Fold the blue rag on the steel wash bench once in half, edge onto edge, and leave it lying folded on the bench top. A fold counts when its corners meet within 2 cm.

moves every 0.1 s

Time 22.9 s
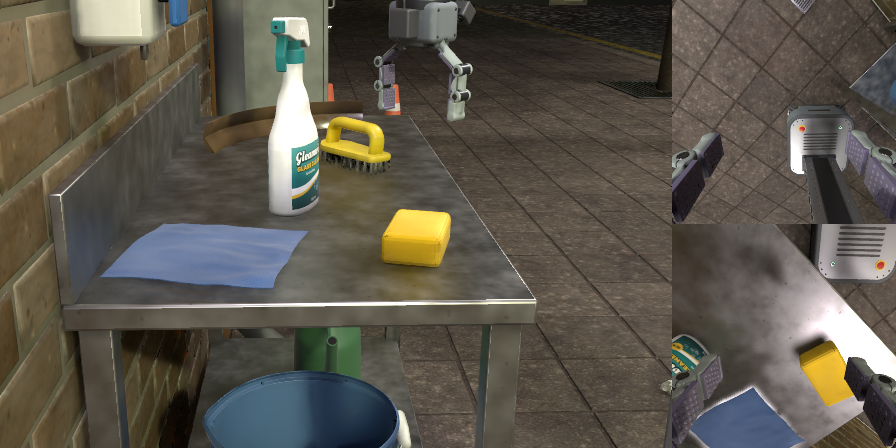C518 R529547516500600500570500428106e541443581 L578545366500600500430500572106e637494422

R501498500 L501499500
R494496495500503501500
R483492487500508501500 L501499500
R471488476500514502500
R462484468500518503500
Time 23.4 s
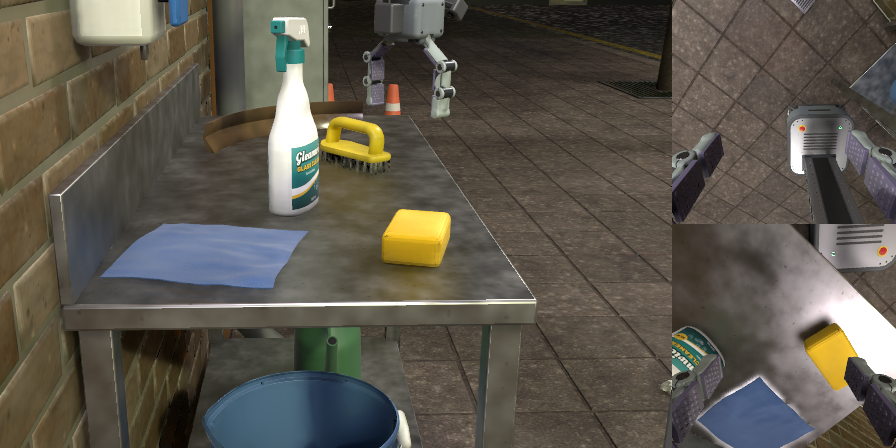C518 R523545511499600500562501422106e547453582 L578545366500600500430500572106e637494422

R457483462500520503500
R454482460500521503500
R453482458500522503500
R452481458500523504500
R453482459500523504500
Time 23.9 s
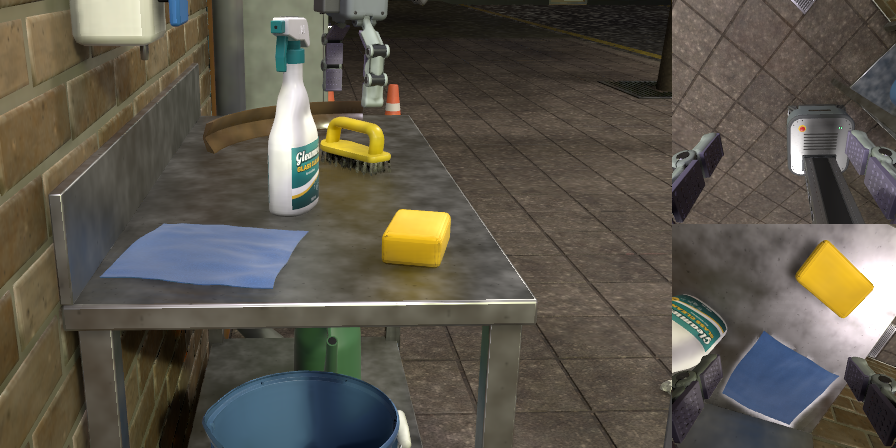C518 R504538494496600500536502407106e555484562 L578545366500600500430500572106e637494422

R454483461500523504500
R457486463500523504500
R460490466500523505500
R467498472499523505500
R476507480499523505500
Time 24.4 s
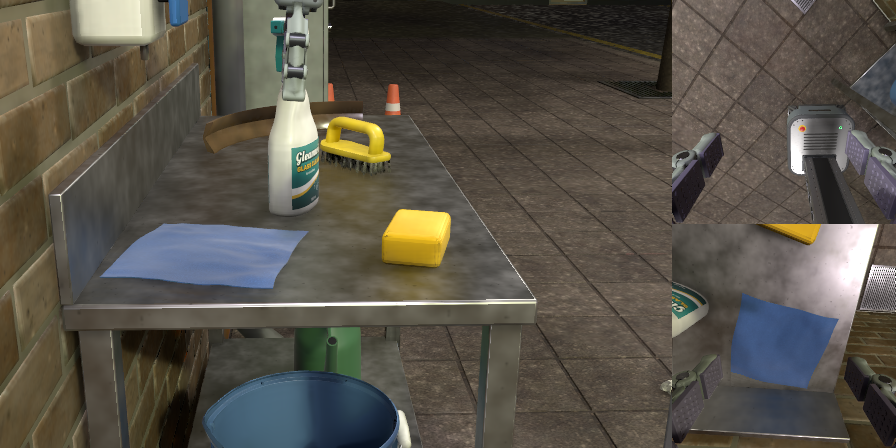C518 R488535479492600502504502400106e550492535 L578545366500600500430500572106e637494423

R485514488499522505500
R493518495499519504500
R498515499499514504500
hold
R501503501
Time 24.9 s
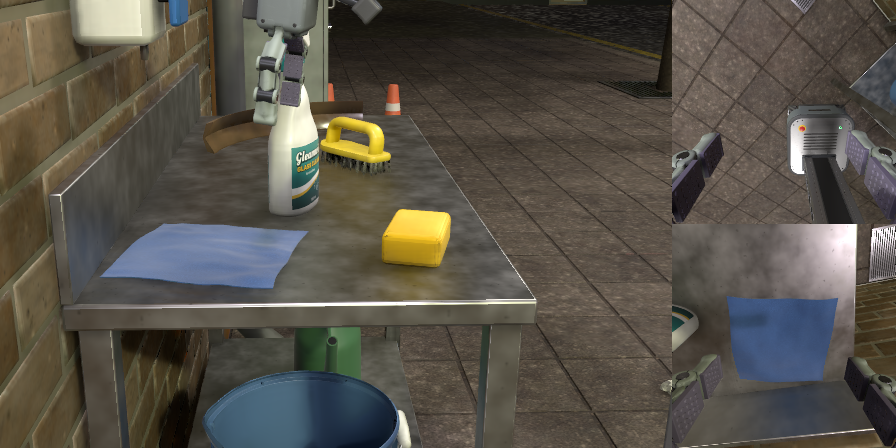C518 R485540476488599503483500402106e552493529 L578545366500600500430500572106e637494423

R501500501
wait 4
R502498501
hold
R502498501
hold
hold
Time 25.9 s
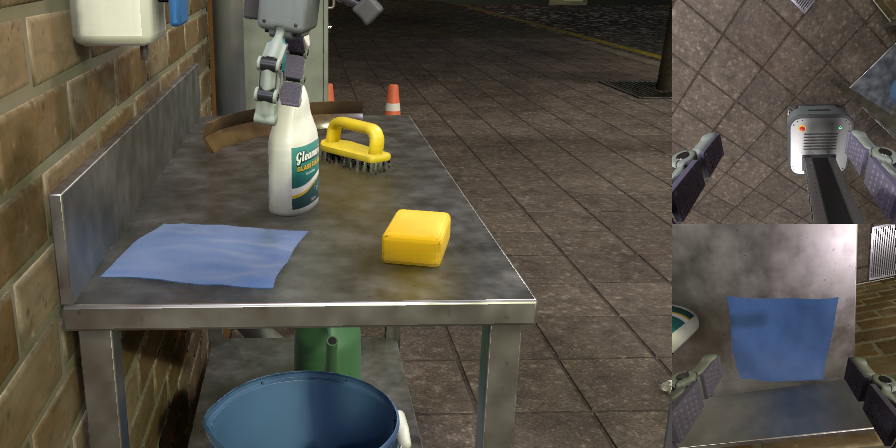C518 R485540477488599502483500402106e552493530 L578545366500600500430500572106e637494423

L502500500
R501504500e499505498 L502504500e499504499
R501511500e499513498 L502512500e499512499
R502521500e499521498 L501522501e499521499
R501529500e500526498 L501530501e499525499
R501531500e500527498 L500531500e499526499
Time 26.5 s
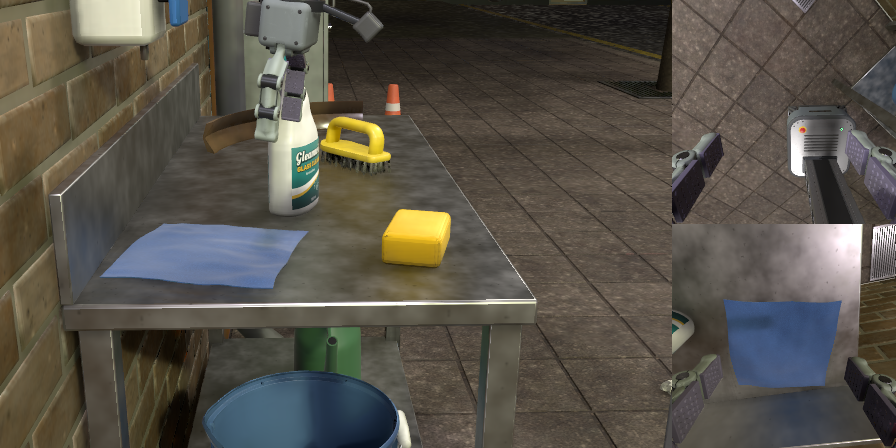C518 R485546477488599502482500402106e552499530 L579552366500600500430500572106e637499423

R501530501e500527498 L501529500e499526499
R502527501e499527498 L501527500e499526499
R502526501e499527498 L502526501e499527499
R501526500e499527498 L502526501e499527499
R501523500e498527498 L501523501e499527499
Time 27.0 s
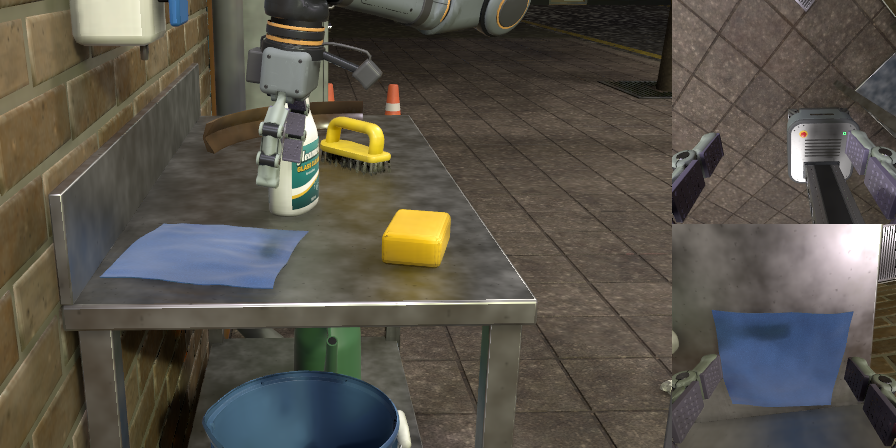C518 R485559477488599502482500402106e553510530 L579564366500600500430500572106e637510423

R501516500e497523499 L501516500e498523498
hold
hold
hold
hold
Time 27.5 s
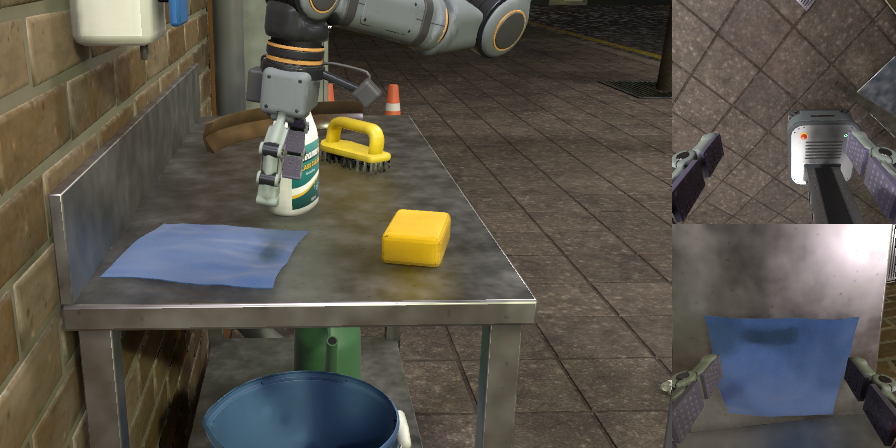C518 R485563477488599502483500402106e552516530 L579568366500600500430500572106e637516423

hold
hold
R498504502500500501488
R496509504500500502476
R494517506501500504500
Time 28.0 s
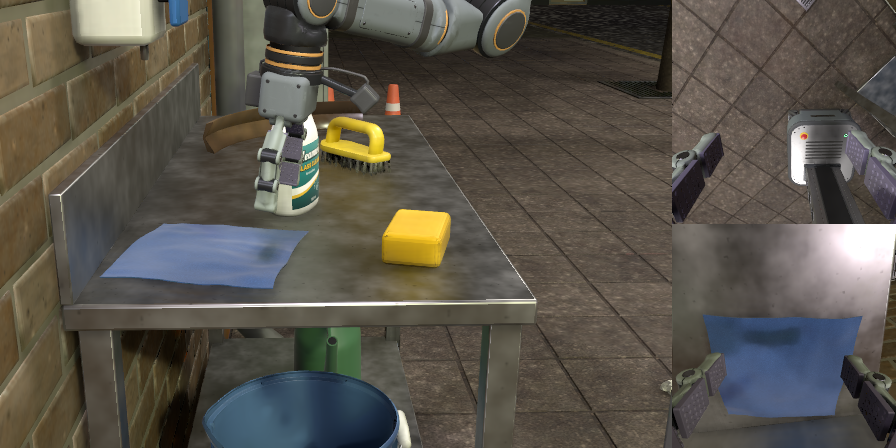C518 R484565477487599502482500402096e552516530 L579568366500600500430500572106e637516423

R494522506501499504479
R495528505
R497530503500499502500
R499529502
R500524501
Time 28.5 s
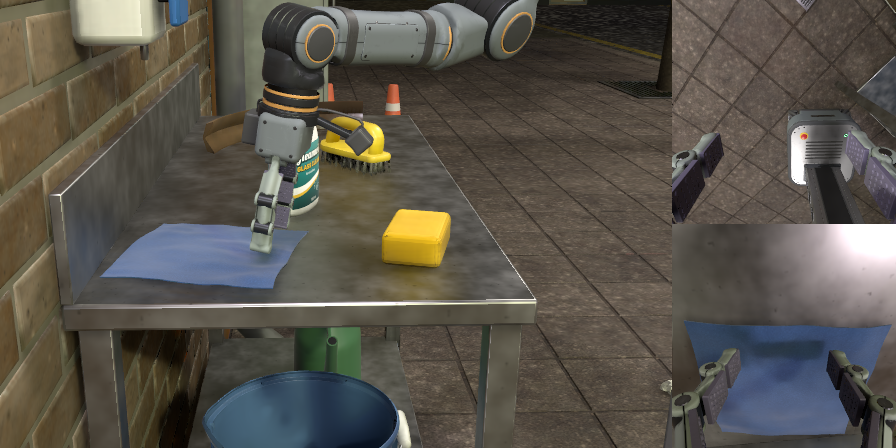C518 R482576479484599503483500401080e554517529 L579568366500600500430500572106e637516423

R501517500
R501512500500500501500
hold
hold
hold
R502503500
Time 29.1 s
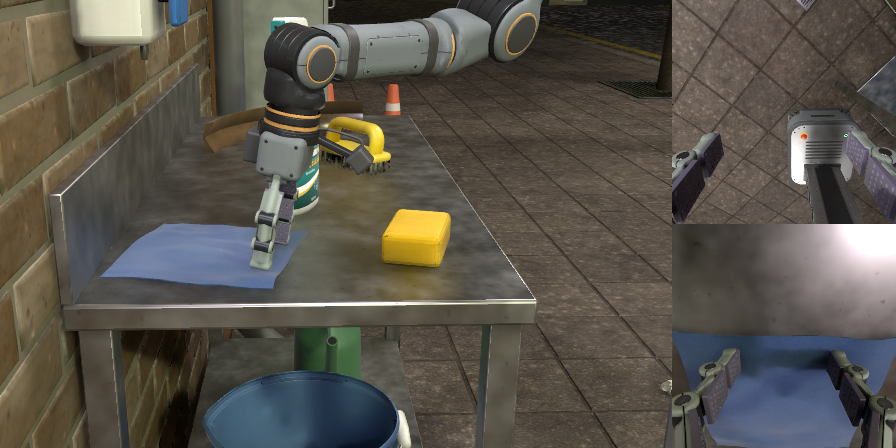C518 R482581479483598503483500401080e555518528 L579568366500600500430500572106e637516423

R501505500
R501506500
R501505500499500500497
R501505500499500500508
hold
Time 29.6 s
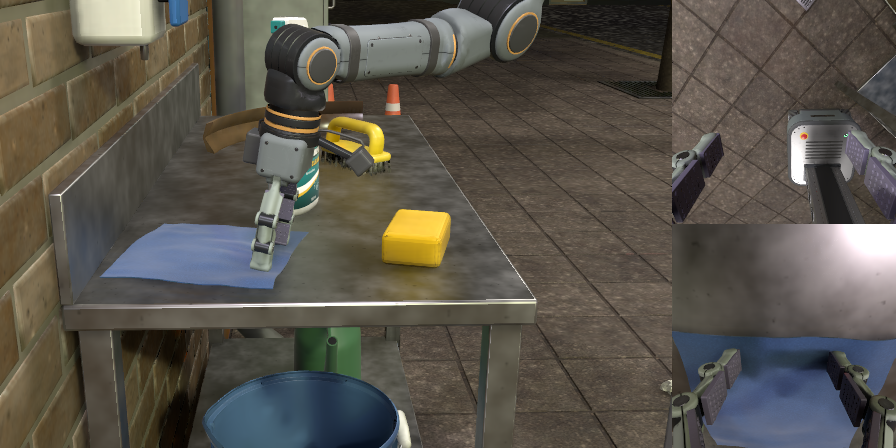C518 R482581478482598504483501401080e555518527 L579568366500600500430500572106e637516422

R502505501499500500490
R502505501499501500497
hold
hold
R501505502500500499490
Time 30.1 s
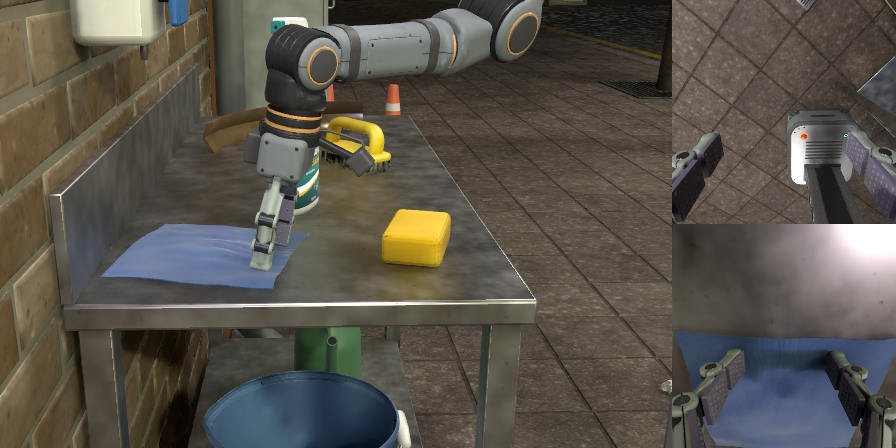C518 R482581478482598503483500401079e555518528 L579568366500600500430500572106e637516422

R501505502501500499490
hold
R502506504501500500506
hold
hold
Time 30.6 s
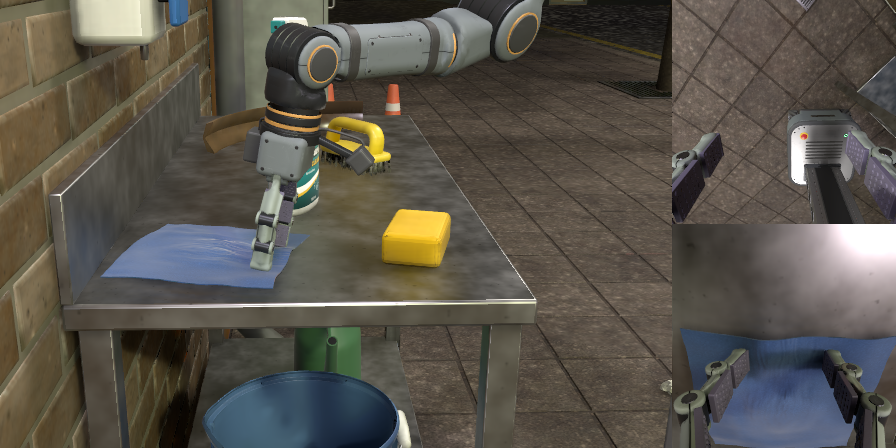C518 R482581478482598502483499401077e555518528 L579568366500600500430500572106e637516422

hold
R505502501502499499500
R510501500502497499500
R518500498501494499500
R525501497501492499500
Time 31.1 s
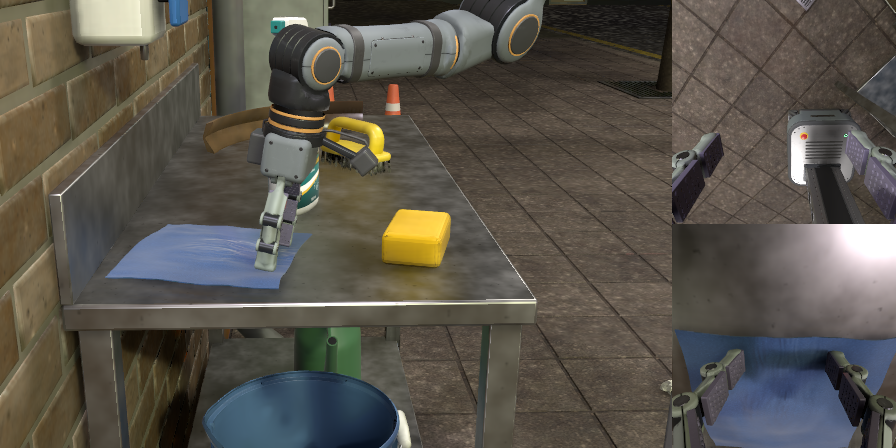C518 R484581478482598502485500401080e557518529 L579568366500600500431500572106e637516422

R529501496500491500500 L501499501
R531501495500491500500
R531501495500491500500
R529501495500491499500
R526501496500492499500
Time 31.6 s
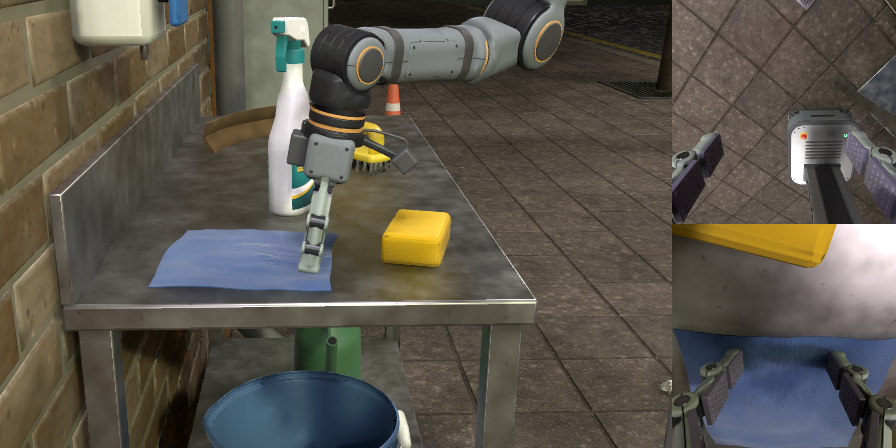C518 R495581477482598500498500400080e565521532 L579568366500600500430500572106e637516423

R522500497500493499500
R515496498
R509489499500497500500
R503477499500499500500
R501466498
